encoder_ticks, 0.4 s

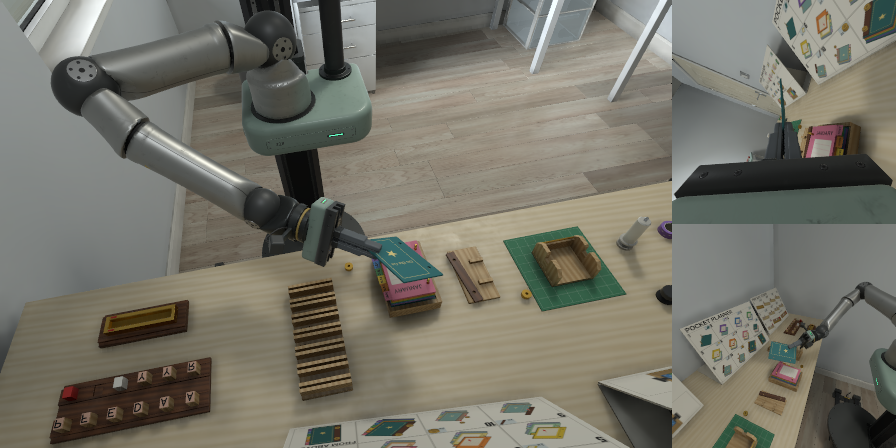R joints -118 -77 -120 127 -84 -27 -132, 534 126 152, 54 84 -9, 38 -33 -86, 2. Torso joints 530. Base. Camera 911 45 717, -62 4 -78, 15 99 -8
706,1169,679,3490,1091,1737,551,2,530,0,0,2048

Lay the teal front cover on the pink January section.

595,1166,551,3596,1437,1465,382,0,531,0,0,2048
